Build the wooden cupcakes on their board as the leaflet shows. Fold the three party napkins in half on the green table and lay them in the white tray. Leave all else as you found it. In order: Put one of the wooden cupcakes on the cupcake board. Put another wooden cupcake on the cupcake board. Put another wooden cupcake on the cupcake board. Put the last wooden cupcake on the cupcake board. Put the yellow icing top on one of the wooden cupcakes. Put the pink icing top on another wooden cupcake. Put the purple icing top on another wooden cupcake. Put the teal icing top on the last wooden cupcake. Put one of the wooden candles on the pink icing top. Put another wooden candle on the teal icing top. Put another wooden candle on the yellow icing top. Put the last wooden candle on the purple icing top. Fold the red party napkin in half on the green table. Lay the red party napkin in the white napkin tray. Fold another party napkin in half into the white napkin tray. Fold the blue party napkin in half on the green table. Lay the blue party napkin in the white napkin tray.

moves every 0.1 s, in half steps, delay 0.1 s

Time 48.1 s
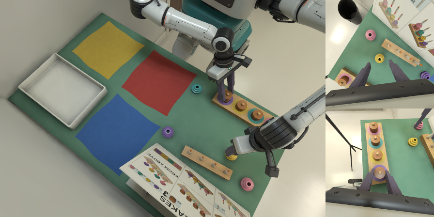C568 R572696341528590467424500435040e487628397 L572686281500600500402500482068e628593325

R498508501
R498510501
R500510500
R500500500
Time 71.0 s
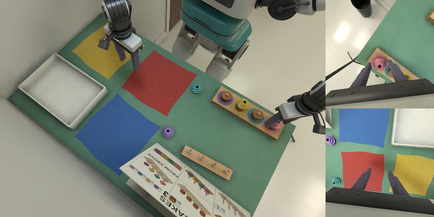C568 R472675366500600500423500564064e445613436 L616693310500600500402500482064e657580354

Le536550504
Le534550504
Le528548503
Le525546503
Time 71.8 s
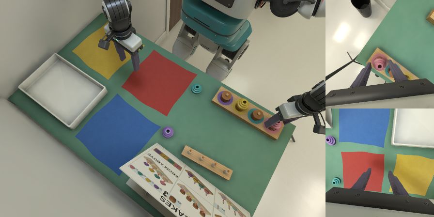C568 R472675366500600500423500564064e445613436 L616693310500600499402499482064e671601356

Le510538500
Le507534499
Le508536501
Le506532501
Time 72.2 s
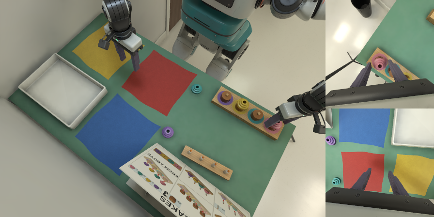C568 R472675366500600500423500564064e445613436 L616693310500600499402500482064e673609357

Le506530501
L500502500e506532501
Le502526499
Le502526499
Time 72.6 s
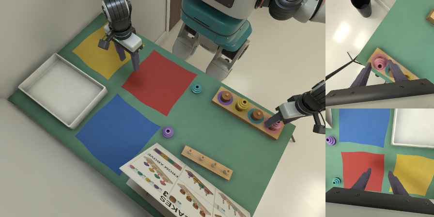C568 R472675366500600500423500564064e445613436 L616693310500600499402500482064e675616357

Le502528499
Le502526499
L500498500
L500494500
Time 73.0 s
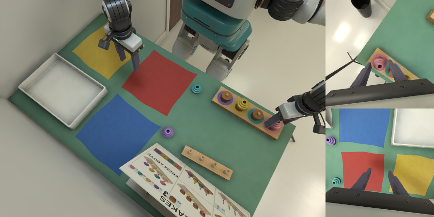C568 R472675366500600500423500564064e445613436 L616693310500600499402500482064e675622357

L500488500
L500482503
L498474501
L496464498
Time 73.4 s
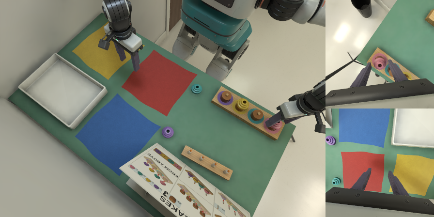C568 R472675366500600500423499564064e445613436 L616691310500600499402500482064e675622357

L489460499
L479458499
L462464497
L441476496
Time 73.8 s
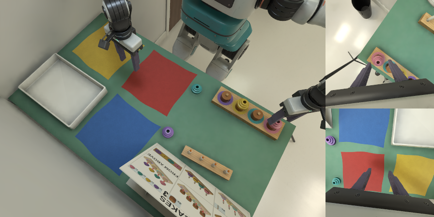C568 R472675366500600500423499564064e445613436 L614684310500600499402500482064e674622355

L425488495
L415494495
L411496493
L408496493
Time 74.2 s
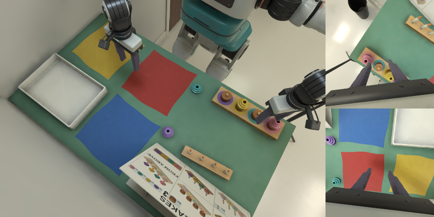C568 R472675366499600500423499564064e445613436 L598679309500600500402500482064e665623342

Re500502500 L407498494e428498437
L405498495e423494443
L407498494
L407500494501500502500
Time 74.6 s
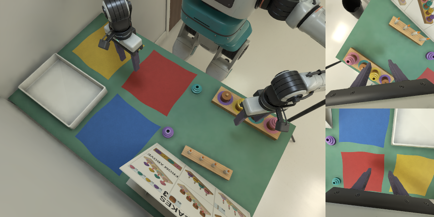C568 R472675366499600500423499564064e445614436 L578678308500600500402500482064e649623328

L407500494
L405500495
L405500495
L405502493
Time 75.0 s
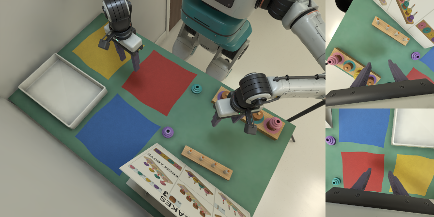C568 R472675366499600500423499564064e445614436 L557678306500600501402500482064e630623319

L405504493e411486486
L407504494e413480492
Re500500500 L407504494
L408508493
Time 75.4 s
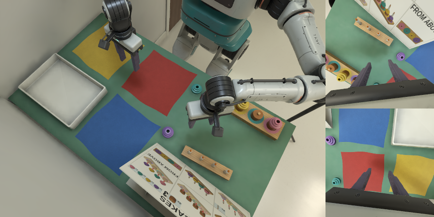C568 R472675366499600500423499564064e445614436 L536679305501600501402501482064e610621315

L409514495
L412524495
L429536494
L459556496
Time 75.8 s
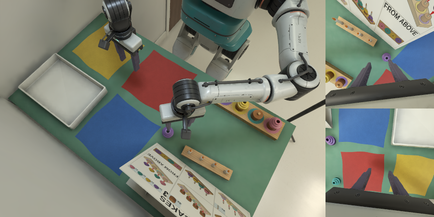C568 R472675366499600500423499564064e445614436 L519681304500600501402501482064e590621317

L483566498e485540504
L493564498e491542502
L496556501
L498546501
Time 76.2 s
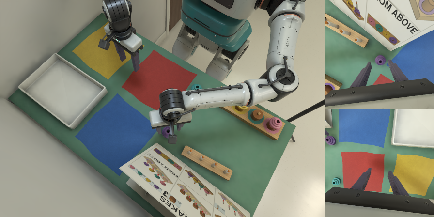C568 R472675366500600500423499564064e445614436 L510694303500600501402501482064e584628319

L500538500
L500530500
L500522500
L502514499
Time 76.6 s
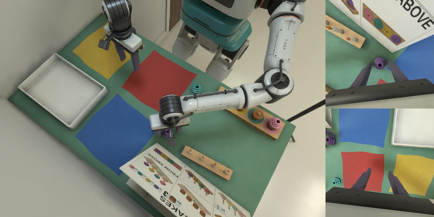C568 R472675366500600500423499564064e445614436 L510703304500600500402500482064e584633319

L502508499
hold
L500500500
hold
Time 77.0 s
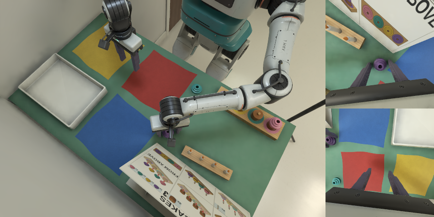C568 R472675366500600500423499564064e445614436 L510705304500600500402500482064e584634319

hold
L500500500500500500492
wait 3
L500500500500500500492
hold
